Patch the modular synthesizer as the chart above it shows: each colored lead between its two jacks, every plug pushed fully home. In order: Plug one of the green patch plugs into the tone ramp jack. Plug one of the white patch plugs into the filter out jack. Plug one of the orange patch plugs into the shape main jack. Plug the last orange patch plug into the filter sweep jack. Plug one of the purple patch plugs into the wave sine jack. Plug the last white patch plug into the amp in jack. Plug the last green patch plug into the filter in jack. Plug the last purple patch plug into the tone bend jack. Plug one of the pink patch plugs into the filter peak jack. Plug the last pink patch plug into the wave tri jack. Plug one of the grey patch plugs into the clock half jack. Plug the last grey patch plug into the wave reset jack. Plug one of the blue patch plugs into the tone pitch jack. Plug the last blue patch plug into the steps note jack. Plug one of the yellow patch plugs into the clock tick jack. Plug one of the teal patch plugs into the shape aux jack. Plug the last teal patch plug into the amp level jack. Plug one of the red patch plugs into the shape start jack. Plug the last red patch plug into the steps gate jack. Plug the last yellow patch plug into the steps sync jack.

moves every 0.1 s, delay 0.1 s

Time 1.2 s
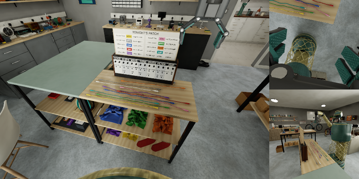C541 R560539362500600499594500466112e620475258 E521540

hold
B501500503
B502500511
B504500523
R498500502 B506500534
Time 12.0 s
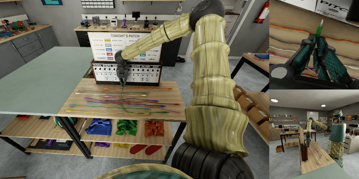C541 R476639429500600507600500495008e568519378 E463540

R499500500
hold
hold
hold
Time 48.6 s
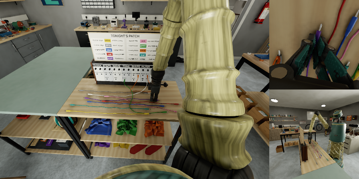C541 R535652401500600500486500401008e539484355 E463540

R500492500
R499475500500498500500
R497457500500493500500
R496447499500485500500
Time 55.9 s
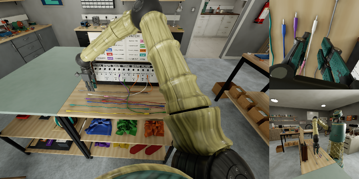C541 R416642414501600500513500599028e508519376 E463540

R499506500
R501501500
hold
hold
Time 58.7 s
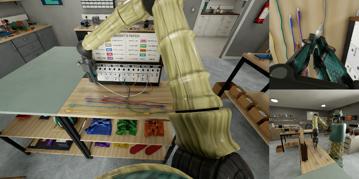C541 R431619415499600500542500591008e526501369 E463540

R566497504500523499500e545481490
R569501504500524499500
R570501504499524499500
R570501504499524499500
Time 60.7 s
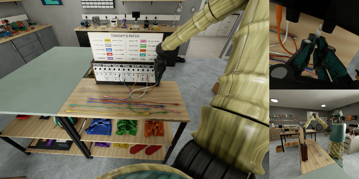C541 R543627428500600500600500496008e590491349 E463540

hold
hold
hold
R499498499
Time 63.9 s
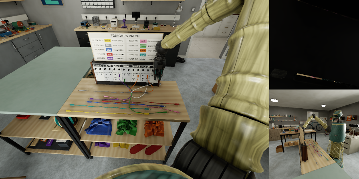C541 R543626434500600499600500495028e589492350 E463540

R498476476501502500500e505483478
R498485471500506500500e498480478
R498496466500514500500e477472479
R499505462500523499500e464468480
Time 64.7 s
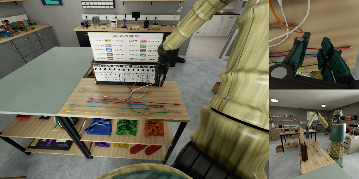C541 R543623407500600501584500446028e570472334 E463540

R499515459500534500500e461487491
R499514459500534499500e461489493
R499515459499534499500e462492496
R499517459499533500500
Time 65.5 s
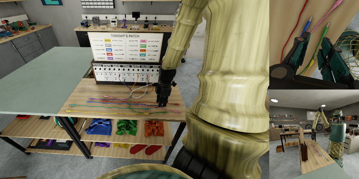C541 R543638373503600501508500400028e541468335 E463540

R500516493
R500506498
R499500499
hold
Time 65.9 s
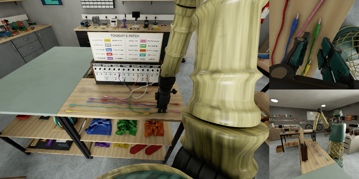C541 R543644370503600500504500400028e540470338 E463540

hold
hold
hold
R500508501500500500491
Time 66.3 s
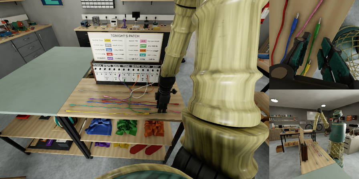C541 R543644370503600500505500400028e540470338 E463540

R500516502
R501519502
R500515500
R500509499
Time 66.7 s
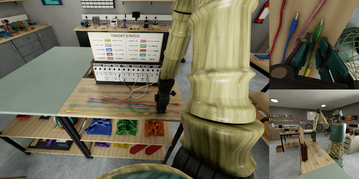C541 R543651371503600499505499400019e540476345 E463540

R500505499
hold
hold
R500503500500500500491
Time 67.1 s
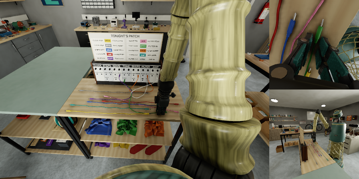C541 R543652371503600500505500400019e541477347 E463540

R500503500500500499491
R500503500500500499492
R499502500500500499495
R500502500500500499495
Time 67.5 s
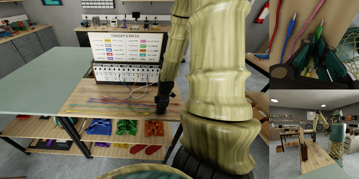C541 R543652371503600500505500400009e540477347 E463540

hold
R499492500500499500500
R498474500500498500500
R497456499500493499500e506469455
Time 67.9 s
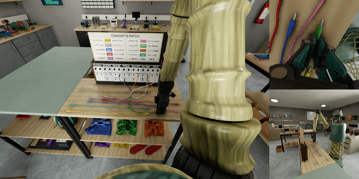C541 R543650371503600500506500400008e540473341 E463540

R496446498500485499500e511465444
R495448502500480499500
R493456509500478500500
R490466517500477499500
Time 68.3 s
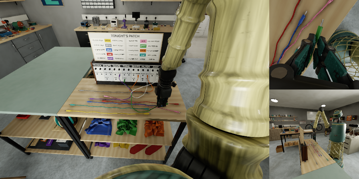C541 R541628372504600501528500404008e546460320 E463540

R487474524500477499500
R482482533500476499500
R478490542501473500500e518509518
R475496549501470500500e520515529
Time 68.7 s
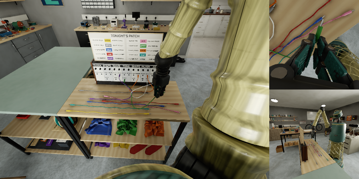C541 R534618383504600503560499420008e552461320 E463540

R474500553501467500500e519520536
R473502553501467500500e518523538
R474503551502469500500e517525537
R478507545502472500500
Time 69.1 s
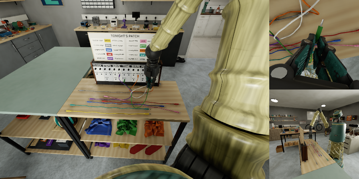C541 R523618405503600504590499457008e559470336 E463540

R482514539501475501500
R485523533501480501500
R490531527501485500500
R494535520501491500500
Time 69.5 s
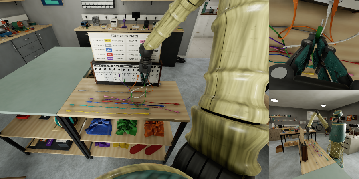C541 R516626422501600506599500489008e561482351 E463540

R497534513501496501500e494522525
R499525507e496516516
R500512502501500500500e497507507
R499503499
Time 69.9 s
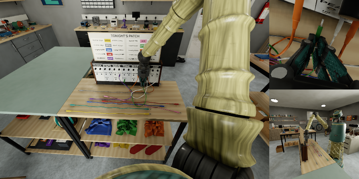C541 R515638427500600506600500495008e559489358 E463540

R499500498
hold
hold
hold
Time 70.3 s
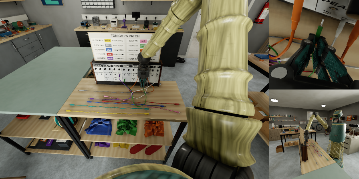C541 R515638427501600507600500496008e558489359 E463540

hold
R500500503501500500500
R500501506502500500500
R500501507
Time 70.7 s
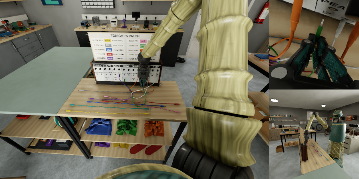C541 R515639428500600508600500495008e558489359 E463540

R500500506
R500499506
R500499506
R500499504
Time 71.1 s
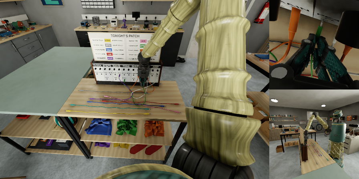C541 R515639431500600508600500495008e558490360 E463540

hold
hold
R500499506
R500499509
R500500509
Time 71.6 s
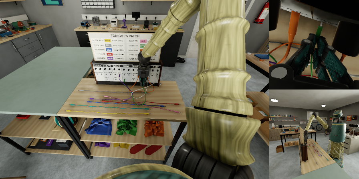C541 R515639432500600508600500495008e559491361 E463540

R500500509
R500500509502500500500
hold
hold
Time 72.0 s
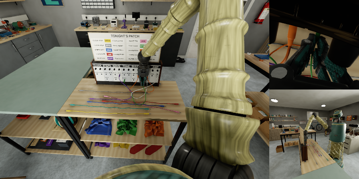C541 R515639433500600507600500495008e559492362 E463540

hold
R500499503502500500510
R500499499503500500505
R499502492506500499500
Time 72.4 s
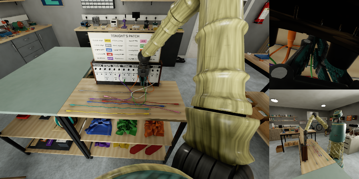C541 R515638433500600508600500495018e558491360 E463540

R498503487509500499500
R498502490507500500500
hold
hold
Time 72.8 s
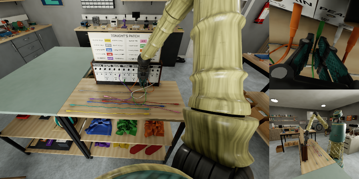C541 R515640430501598517600500495013e551486358 E463540

hold
hold
hold
hold
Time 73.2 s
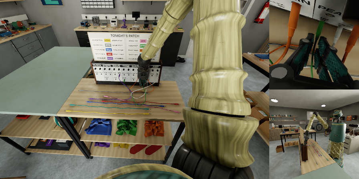C541 R515640430501599517600500495013e551486357 E463540

R500499499
hold
hold
hold
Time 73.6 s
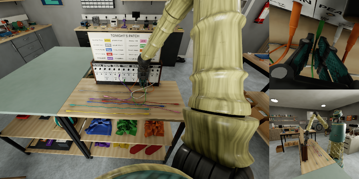C541 R515640429501599517600500495013e550486357 E463540

hold
R500500500500500500487
hold
hold
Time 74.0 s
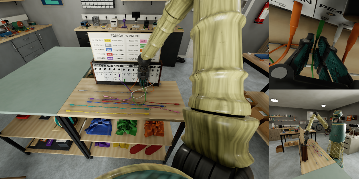C541 R515640429501599517600500495006e550486357 E463540

hold
R500499502
R500500507
R500500511
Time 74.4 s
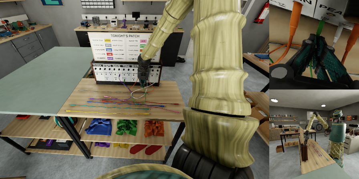C541 R515640430501599516600500495005e551487358 E463540

R500500515
R501501515
R500501516
hold
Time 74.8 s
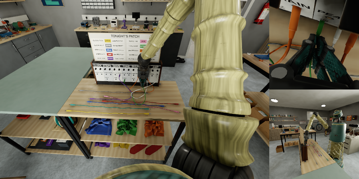C541 R515640432501599515600500495005e553489360 E463540

R500501516
hold
hold
R500501516
R500502518
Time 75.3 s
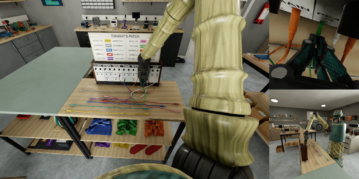C541 R515640432501599514600500495006e553489360 E463540

hold
hold
R500502517
R500502519
hold
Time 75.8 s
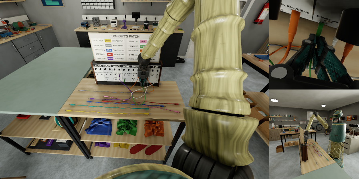C541 R515640433501599514600500495006e553489361 E463540

hold
R500501508e494496497
R499500500e492492493
R499500498e491493494
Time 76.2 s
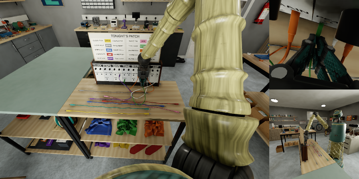C541 R515640431500599516600500495006e552488358 E463540

Re495497498
R499499498
hold
R499499498500499500522
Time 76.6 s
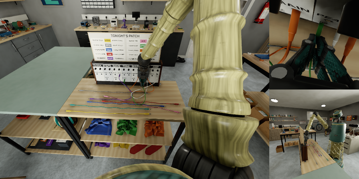C541 R515640431501599517600500495006e551487358 E463540

hold
hold
hold
R500497499
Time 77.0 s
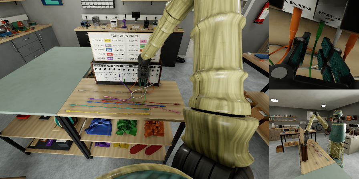C541 R515640431501599517600500496028e551487358 E463540

R498481495
R495464491
R487458486500497500500e511479475
R477463483499493500500e509483479
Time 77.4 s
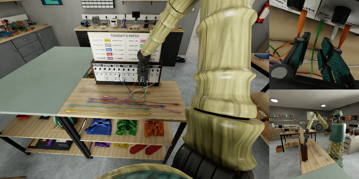C541 R512628428500598517600500497028e554480350 E463540

R465474483499488499500e503490487
R454484482498483499500
R444493478497477499500
R438497476496472500500
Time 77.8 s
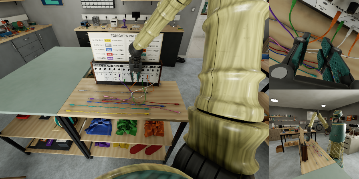C541 R494620419498599514598499522028e553478347 E463540

R435500476496469499500e492514518
R434500477497468499500e488516521
R434500476497468499500e482517521
R434500475497468499500e476518520
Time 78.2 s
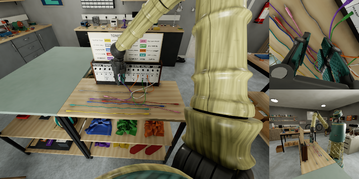C541 R466620408495600507578499563028e546484355 E463540

R434500476497468498500e471519519
R435501477498469498500e466519518
R438503479498471498500e464519516
R444506482498473498500e463520514
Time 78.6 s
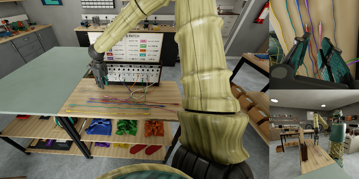C541 R439620398497600502542499591028e532491362 E463540

R454515489499477498500e465523515
R465526497499481499500
R478538507499485500500
R489545513500488500500
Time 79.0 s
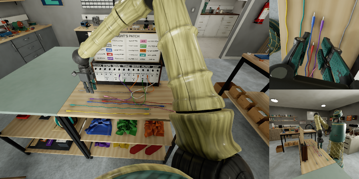C541 R423630397500600500513500599028e518502369 E463540

R496542515500493500500
R500534513501497500500
R501520508e496514508
R501507503e501507504
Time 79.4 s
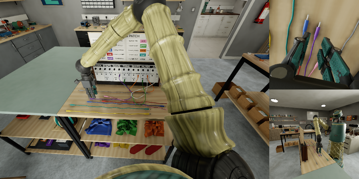C541 R422645401500600500506500600028e512512373 E463540

Re502501501
hold
hold
hold
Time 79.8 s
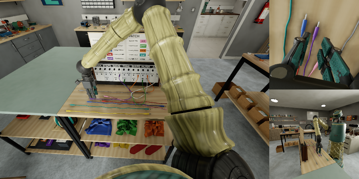C541 R422645402500600500506500600028e513512374 E463540

R500500500
hold
R500501500
R501501501
hold
R501500500
